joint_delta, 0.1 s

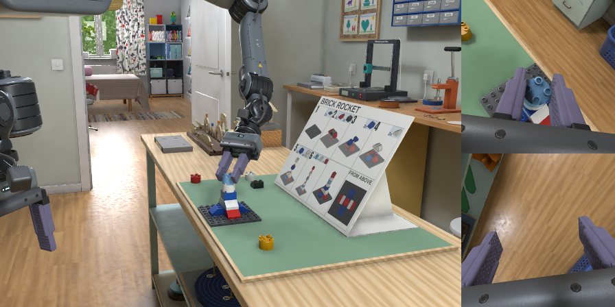R joints 20 -2 8 75 44 -92 116, 532 -311 933, 7 10 -99, 22 -97 -8, 94. L joints 55 62 -115 92 1 23 -136, 394 245 914, 24 -75 -62, -95 -31 0, 31. Torso joints 611. Base. Camera 1183 -525 1235, -69 68 -23, 70 71 0

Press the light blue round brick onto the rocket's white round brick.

L500500500500500500500513 B500500500
